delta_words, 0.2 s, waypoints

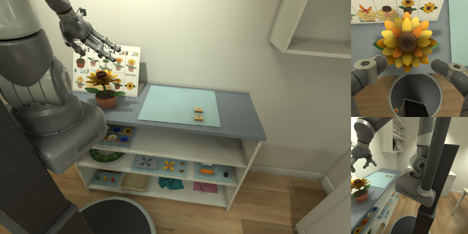R -370 296 818, 11 91 41, 98 -2 -21, 64, tips 0 -45 170, 30 125 157, 0 43 172, -30 125 156. Base. Camera 608, 3 62 79, 100 -5 0

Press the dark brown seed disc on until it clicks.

done
